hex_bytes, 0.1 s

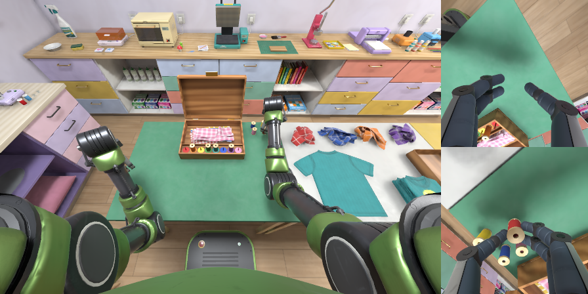R 263 664 592, 0 100 1, -48 0 -88, 17, tips 0 -17 144, 12 19 146, -12 15 146. L -402 571 308, 0 100 0, -74 0 67, 33, tips 0 26 145, 12 -25 146, -12 -24 146. Base. Head 0 55. Camera 1533, 0 82 57, 100 0 0

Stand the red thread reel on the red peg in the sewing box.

7AD84F7357FC8017A5FCF800800800800800800800800800800800800800800800BC0800800800800800800800800800800800800800800
